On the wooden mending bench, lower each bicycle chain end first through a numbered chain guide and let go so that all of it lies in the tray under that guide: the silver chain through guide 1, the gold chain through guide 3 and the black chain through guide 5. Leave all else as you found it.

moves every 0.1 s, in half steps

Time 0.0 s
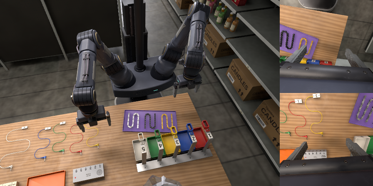C551 R448695358500600500597500526110e440631436 L558698409500600500597500526110e575625484

R501498502500500500460 L501498502
R512502506500502500460 L506498505
R531508515500504500460 L517500513
R553516525500506500500 L529500519
R573524531500508500460 L534498522
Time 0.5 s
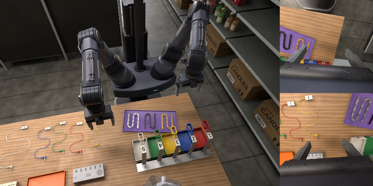C551 R456698362500600500598500522082e441630438 L562698411500600500597500526110e577625487

R582528534500510500460 L538498524
R586532536500510500460 L543500528
R583534535499512498460 L546500528
R578536534499512498473 L546498528
R577540533500512500500 L543498528
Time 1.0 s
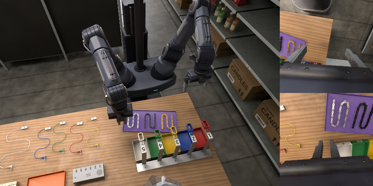C551 R478708371500600500599500512019e446628440 L574698418500600500597500525110e579625495

R575546531500514500500 L543498528
R569552529500516500500 L542498526
R556550526499516498500 L539500526
R541546519499514498500 L534500522
R527536513500510500500 L529498519
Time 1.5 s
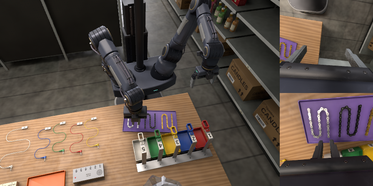C551 R493721377499600500600501498019e454629438 L584698425500600500597500525110e580625501

R516524508500506500500 L520498513
R505508504
hold
hold
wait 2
L497498502
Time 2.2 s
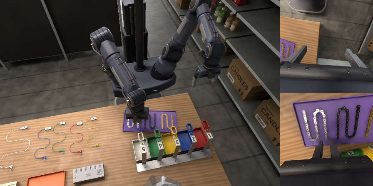C551 R495723378500600500600500496019e456630437 L586698426500600500597500526110e580625503

R498498504
hold
R498498501 L500498503
hold
hold
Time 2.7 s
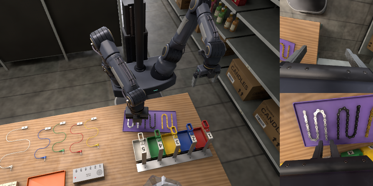C551 R494723378500600500600500496019e456629437 L586697426500600500597500525110e580625503

R498510501 L498498501
R500526500502502499500
R500534500
R500530500
R500524503
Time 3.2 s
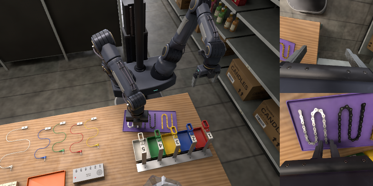C551 R494730378500600501600500495019e457631434 L586697426500600500597500525110e580625503

R500516503
R498508501
hold
hold
R500498503499500498482
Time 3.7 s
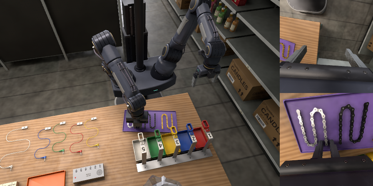C551 R494732378500600501600500495019e458632433 L586697426500600500597500526110e580625503

hold
hold
hold
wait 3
R500500500
hold
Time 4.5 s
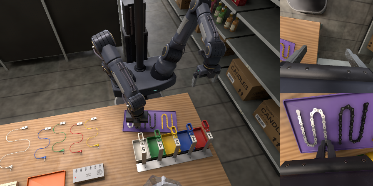C551 R495732378501600500600499495005e458631434 L586697426500600500597500525110e580625503

hold
R498496501498500501500
R498482501496498501500
R497462502491494502500
R495438504487490502500
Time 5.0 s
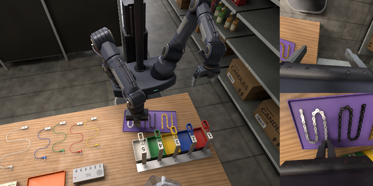C551 R494726378500600495600500498005e456630436 L586697426500600500597500526110e580625503

R492420503481488501500
R487410502478488501500
R482408503477488499500
R478408504479488498500
R476406505479488498500
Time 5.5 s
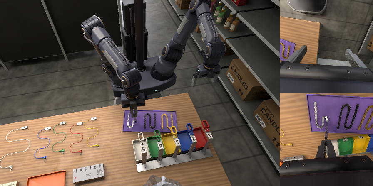C551 R490702378502597476600500510005e445624452 L586697426500600500597500525110e580625503

R476406505479488498500
R476404505477488499500
R476404505478488497500
R476406505478488497500
R481412504479488495500
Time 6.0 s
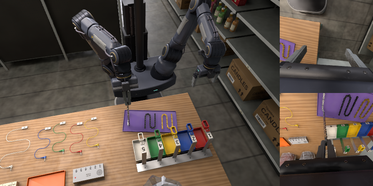C551 R484677379509590457598501521005e431624465 L586697426500600500597500525110e580625503

R485420504482488496500
R490430503485490496500
R494442505486494498500
R497456502489494498500
R498466501490496497500
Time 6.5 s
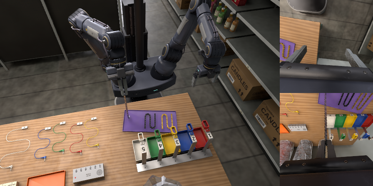C551 R482661380515583447596501529005e425626470 L586697426500600500597500526110e580625503

R500476503
R500484503497498500500
R500492503
hold
R500498503499500498500
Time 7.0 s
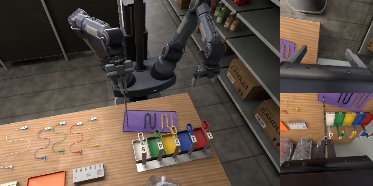C551 R482658380516582445596501530005e424626471 L586697426500600500597500525110e580625503

hold
hold
hold
hold
hold
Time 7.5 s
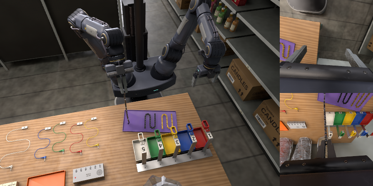C551 R482658380517582445596500530005e424626471 L586697426500600500597500526110e580625503

hold
hold
hold
hold
hold
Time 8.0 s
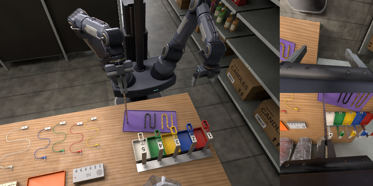C551 R482658380517582445596500530005e424626471 L586697426500600500597500526110e580625503

hold
hold
hold
R512484499493498498500
R526468495486496495500
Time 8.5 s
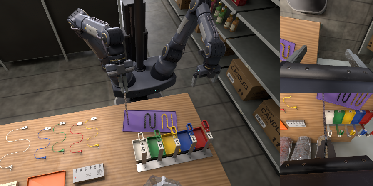C551 R483658379517581444595500530005e424626471 L586697426500600500597500525110e580625503

R540454493482494493500
R550446490480492493500
R559444489477492492500
R568442487474492492500
R578444484476492491500
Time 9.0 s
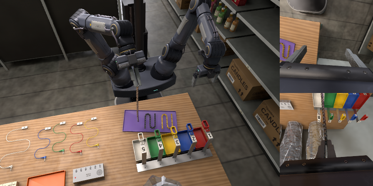C551 R497644376527567431593500536005e427625469 L586697426500600500597500526110e580625503

R589442482474492489500
R592444479474492489500
R593442481474490489500
R589444482474490489500
R586444481476492488500
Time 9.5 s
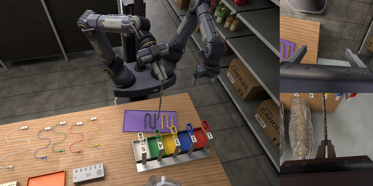C551 R524628370539545420590500544005e438623461 L586697426500600500597500526110e580625503

R587442483476492488500
R586442481476490488500
R587448480476490488500
R587458480479492488500
R592470479482492489500
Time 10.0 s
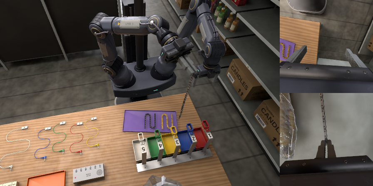C551 R548615365549524417586500551005e454623454 L586697426500600500597500526110e580625503

R590480481486490491500e571510478
R581488482487490492500
R569494486490492493500
R558496487491492494500
R552498489492494496500
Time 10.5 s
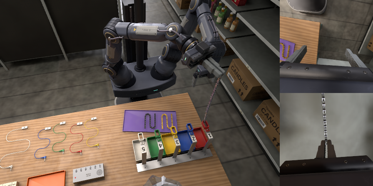C551 R569613360557513419582500558005e470626449 L586697426500600500597500526110e580625503

R540498490494494495500
R528498494494494495500
R513496498
hold
hold
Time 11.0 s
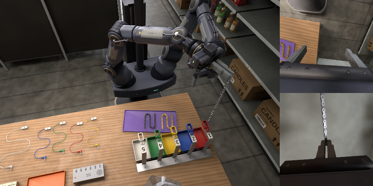C551 R574613359560509420580500560005e476628446 L586697426500600500597500525110e580625503

hold
hold
hold
R495498504
hold
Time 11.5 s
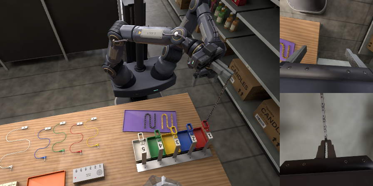C551 R574613359560509420580500560005e475628446 L586697426500600500597500526110e580625503

R497498502
hold
hold
R497512502
R497528502502500499500
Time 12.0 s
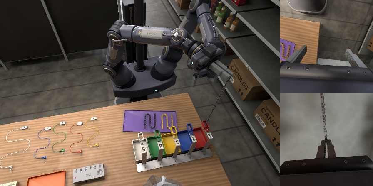C551 R574615359560509420580500560005e475628447 L586697426500600500597500525110e580625503

R498544501507502502500
R498556501512506509500
R498574501517508513500
R498586501521510515500
R500596500524510515500
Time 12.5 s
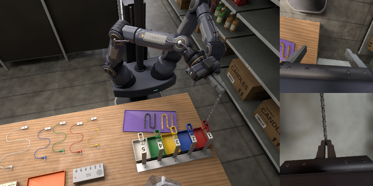C551 R574634359553526419584500555005e477628447 L586697426500600500597500525110e580625503

R500600500525510514500
R497602500526512515500
R498600501526512515500
R498600501525510514500
R498602501527510513500
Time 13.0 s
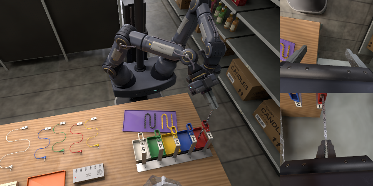C551 R575662358540551424589500546005e483632444 L586697426500600500597500526110e580625503

R498596501526510511500
R497588500523510511500
R497578500522510509500
R498566501518508507500
R498548501514504505500
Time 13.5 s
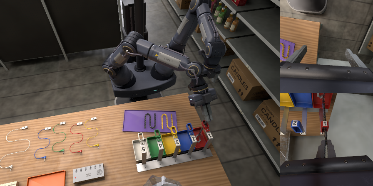C551 R575682358529567432592500539005e491638439 L586697426500600500597500526110e580625503

R497534502510504503500
R497516502504502502500
hold
hold
hold
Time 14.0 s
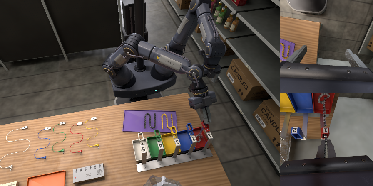C551 R575687358526571434593500537005e492639437 L586697426500600500597500525110e580625503

hold
hold
R498496501500500500513
R498494501
hold
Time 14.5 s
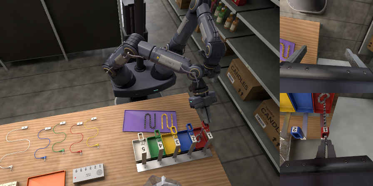C551 R575687358526571434593500537005e492640437 L586697426500600500597500526110e580625503

hold
hold
hold
hold
hold
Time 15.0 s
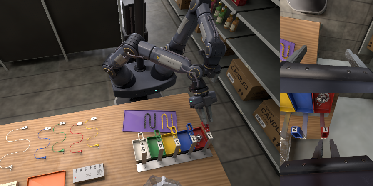C551 R575686358526571434593500537018e492640437 L586697426500600500597500525110e580625503

hold
hold
R487494520507504502500
R476490538514508505500
R461492551522512506500
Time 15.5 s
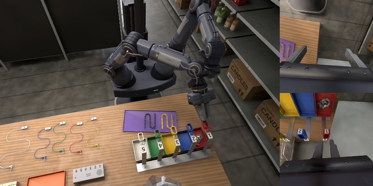C551 R572685363522576438594500534018e491638438 L586697426500600500597500525110e580625503

R446504555529516509500
R434518549530516507500
R425532540530516507500e460488490
R420544530530518507500
R419552522532518506500
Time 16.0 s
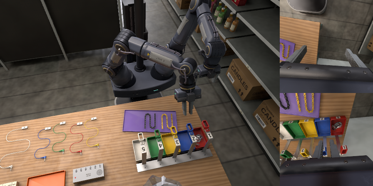C551 R553693373508591459598499519018e482634438 L586697426500600500597500525110e580625503

R420562517532516506500
R420570512534516505500
R427574509531516502500
R433576507531516502500
R443572507528516501500
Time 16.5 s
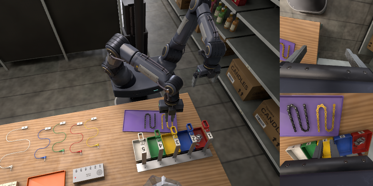C551 R534713376501599487600500503018e474635431 L586697426500600500597500526110e580625503

R456564508526514501500
R470550507520510500500
R482534506514506499500
R491518504507504500500
hold
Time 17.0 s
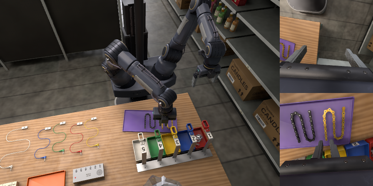C551 R528723377500600500600500496018e472639425 L586697426500600500597500525110e580625503

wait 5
R500498500
hold
hold
hold
R497516502
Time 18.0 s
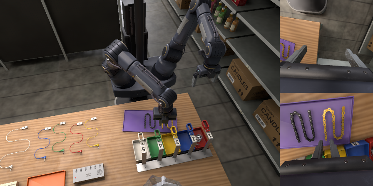C551 R528723376500600500600500496018e472639425 L586697426500600500597500525110e580625503

R497532502
R497534502
R498526501
R498520501
R498514501
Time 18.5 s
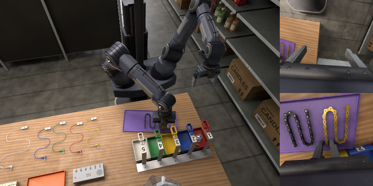C551 R528731377500600500600500496018e473641423 L586697426500600500597500525110e580625503

hold
hold
R501498502500500500482
hold
R498498501
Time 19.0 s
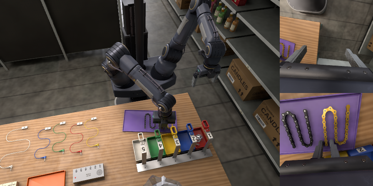C551 R528732377500600500600500496018e474641423 L586697426500600500597500525110e580625503

hold
hold
hold
hold
hold
R501482502494498499500
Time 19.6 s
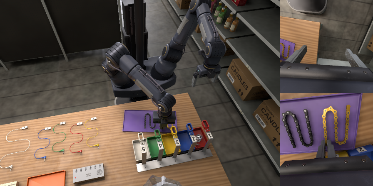C551 R528731377500600500600500496005e473641423 L586697426500600500597500525110e580625503

R501460502490496500500
R504436502483494500500
R507422502481492501500
R514410502478490501500
R518406501477490499500
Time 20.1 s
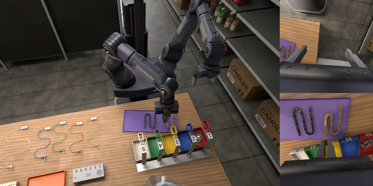C551 R531712377501599483600500503005e471634432 L586697426500600500597500525110e580625503

R521404502477490499500
R524404502477490499500
R527404503477490499500
R527406503479492498500
R527404503478490497500
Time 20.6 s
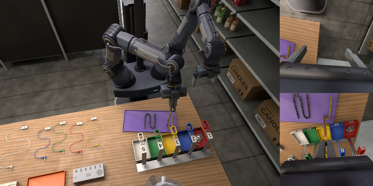C551 R537689377504594465599500511005e470629441 L586697426500600500597500526110e580625503

R522408503478490497500
R518412501478492497500
R514418502480492497500
R510432503483492497500
R507440502486494498500
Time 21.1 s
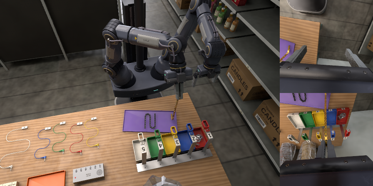C551 R542666378510585448598500520005e469627447 L586697426500600500597500525110e580625503

R501454502489496498500
R500464503492496499500
R500476503494498499500
R498484501496498498500
hold
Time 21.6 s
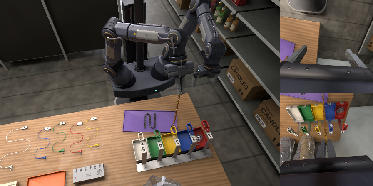C551 R543659377513582444597500522005e469626449 L586697426500600500597500526110e580625503

hold
hold
hold
hold
hold
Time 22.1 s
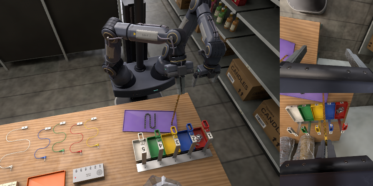C551 R543659377513582444597500523005e468626449 L586697426500600500597500525110e580625503

hold
hold
hold
R498498504
hold
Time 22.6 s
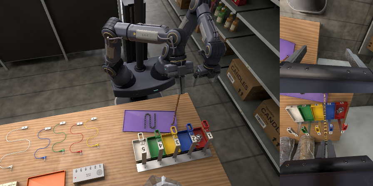C551 R543659378513582444597500523005e468626449 L586697426500600500597500525110e580625503

hold
hold
hold
hold
hold
hold
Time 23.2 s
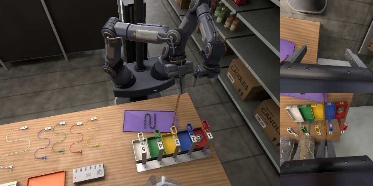C551 R543659378513582444597500523005e468626449 L586697426500600500597500525110e580625503

R497494500
R496470498492498499500
R496440495483496497500
R496408491476494495500
R495388486472494493500
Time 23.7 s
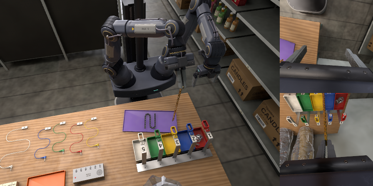C551 R542644376517574434597501526005e467625451 L586697426500600500597500526110e580625503

R492380479468494491500
R491382474468492491500
R489396466471492491500
R489412458473490490500
R488438457477490492500
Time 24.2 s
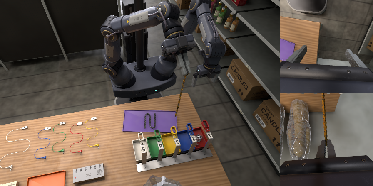C551 R541619368527555421595500532005e467625451 L586697426500600500597500525110e580625503

R487454455480490493500
R488476457484490495500
R489490458486490495500
R488498464489490496500
R490498470491492494500
